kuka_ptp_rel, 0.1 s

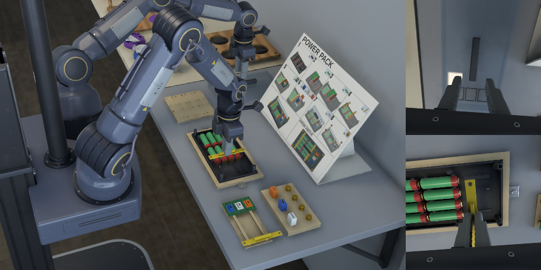R joints -31 44 -19 105 -10 39 25, 441 -97 78, -1 -1 -100, -2 -100 1, 4. L joints 8 63 6 46 -27 72 4, 656 272 83, 0 0 -100, -1 -100 0, 36. Torso joints 525. Base. Camera -120 -1261 1169, 30 72 -63, 93 -37 2

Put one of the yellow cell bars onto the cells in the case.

R: PTP_REL {A1 -2.17, A2 2.41, A3 0.73, A4 -2.86, A5 0.85, A6 1.30, A7 2.36}
R: GRIP(0.0)
